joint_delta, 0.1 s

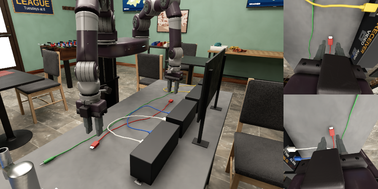R joints 56 57 23 77 1 24 22, 305 -549 73, 0 1 -100, -98 -20 0, 34. L joints -28 58 14 99 0 9 112, 394 8 68, 1 0 -100, 99 -12 1, 34. Torso joints 878. Base. Camera 729 -922 439, -47 80 -38, 86 51 1

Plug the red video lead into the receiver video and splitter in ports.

R511516492481495508500500 L493506499494491501524500 B500500500
